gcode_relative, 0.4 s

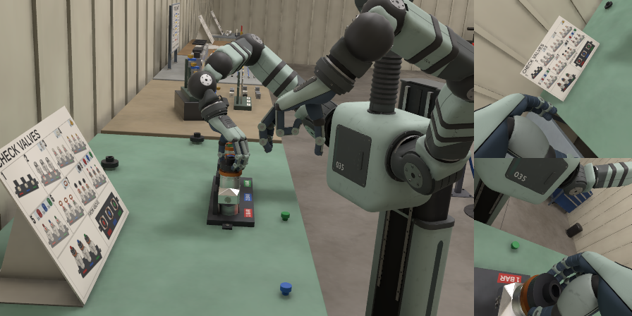R 408 -92 143, 0 -1 -100, -45 89 -1, 46, tips 12 9 105, 18 67 105, 3 68 105, -10 63 102. L 504 350 314, -1 0 -100, -82 57 1, 66, tips 13 0 105, 20 -79 106, 5 -78 106, -8 -34 55. Base. Camera 942 1082 547, -40 -87 -29, -91 41 5

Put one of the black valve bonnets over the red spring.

T1 G91 G1 X0.1 Y0.9 Z-1.0 A-0.3 B0.0 C-45.8 S31.1
T1 M100 (ring) 0.0 -2.2 -0.9
T2 G91 G1 X-0.4 Y-1.3 Z0.5 A0.0 B0.0 C0.0 S65.9
